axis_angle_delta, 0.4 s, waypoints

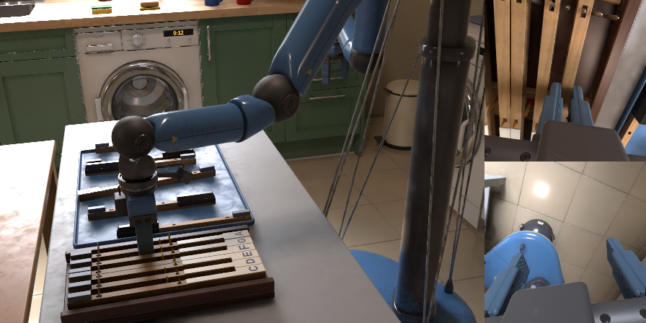R 221 -519 55, 0 0 -100, -48 -88 0, 94. L 401 652 56, 0 0 -100, 51 -86 0, 12. Base. Camera -57 1472 658, 27 -86 -42, -96 -29 -2

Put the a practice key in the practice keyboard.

right position: 0.0 0.0 0.0
left position: 0.0 -0.1 0.0; gripper: 2.7
base: 0.0 0.0 0.0
